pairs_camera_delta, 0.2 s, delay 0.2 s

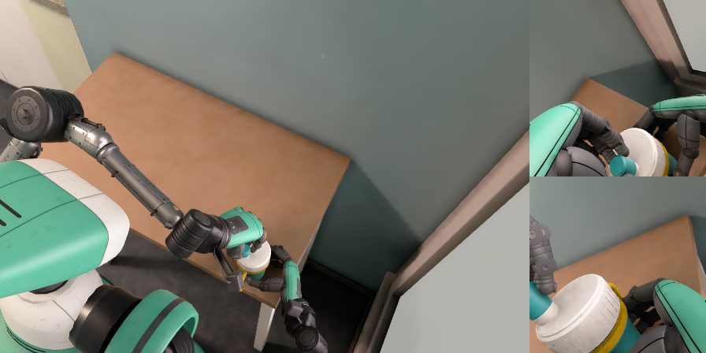R -21 195 1011, -83 -23 51, 49 -74 46, 58, tips 15 8 125, 21 82 125, 4 81 125, -12 79 121, -28 77 109. L -39 151 917, -5 51 86, -80 49 -34, 17, tips 15 -30 125, 21 -62 126, 4 -62 126, -12 -61 122, -27 -63 109. Base. Camera 1856, 5 -51 -86

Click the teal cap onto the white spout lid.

R: position x=+0 y=+0 z=+0 grip=-15 thumb thumb_x=+0 thumb_y=+17 thumb_z=-1 index index_x=+0 index_y=-8 index_z=-1 middle middle_x=+0 middle_y=-7 middle_z=-1 ring ring_x=+0 ring_y=-2 ring_z=+0 little little_x=+0 little_y=+0 little_z=+0 | L: position x=+0 y=-1 z=-2 grip=-16 thumb thumb_x=+1 thumb_y=-11 thumb_z=-3 index index_x=-1 index_y=+5 index_z=-2 middle middle_x=+0 middle_y=+1 middle_z=-1 ring ring_x=+0 ring_y=+3 ring_z=+0 little little_x=+0 little_y=+3 little_z=+0 | base forward=+0 left=+0 turn_left=+0.0
